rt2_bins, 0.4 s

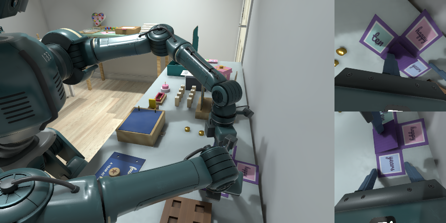R 582 56 15, -1 54 -84, 100 1 0, 76. L 573 174 23, -1 0 -100, 41 -91 -1, 0. Base. Camera 589 -341 470, -29 81 -51, 95 32 -2

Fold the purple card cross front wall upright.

0 128 128 128 128 128 128 85 108 128 169 127 127 122 255 128 128 128
